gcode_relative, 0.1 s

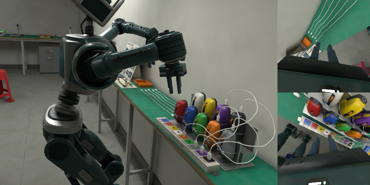R 408 -154 1008, 22 -4 -97, 74 -65 20, 28. L 412 273 1048, 20 44 -87, -74 -51 -43, 26. Base. Camera -9 -1160 1307, 23 93 -28, 97 -22 7

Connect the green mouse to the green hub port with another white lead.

M100 (base) -0.2 15.1 2.5
